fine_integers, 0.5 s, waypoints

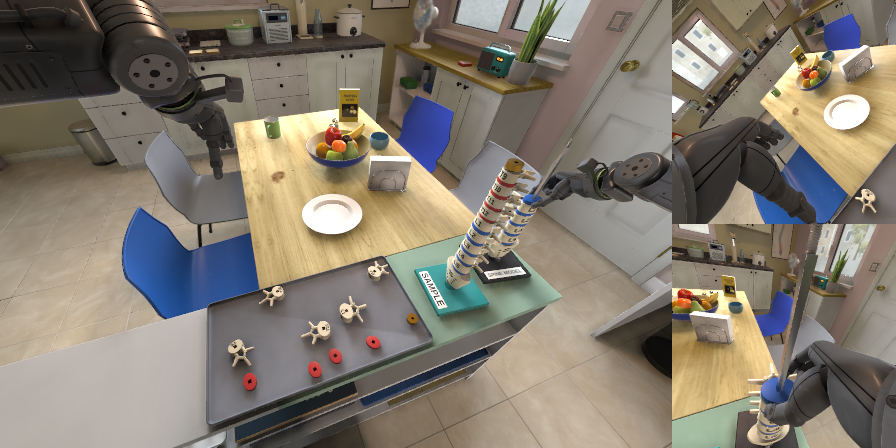R 576 -568 254, 25 44 -86, 86 -51 -1, 24, tips 12 14 105, 12 64 105, 6 37 57, -8 35 51, -18 34 46. L 555 119 435, 0 0 -100, -100 0 0, 81, tips 13 10 103, 18 -89 104, 3 -90 105, -11 -90 102, -24 -88 86. Base. Head -8 44. Camera 135 -13 664, 71 -10 -70, -14 -99 0
57615,-56849,25380,-24290,-13801,-6572,2393,1215,1357,10454,1233,6358,10543,562,3663,5700,-809,3499,5063,-1766,3366,4568,55542,11902,43469,22214,-22210,-37,8060,1265,1036,10330,1774,-8907,10424,338,-8956,10524,-1054,-9009,10211,-2367,-8789,8573,0,0,0,-1393,7674

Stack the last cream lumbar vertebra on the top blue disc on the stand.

56884,-57002,26829,-24853,-13294,-6554,2903,1209,1009,10449,1232,6888,10543,562,3654,6210,-805,3491,5422,-1783,3237,4862,55553,11875,43463,22204,-22201,-21,8060,1265,1036,10330,1774,-8906,10424,338,-8956,10524,-1054,-9009,10211,-2367,-8789,8573,4,-8,1,-1409,7668
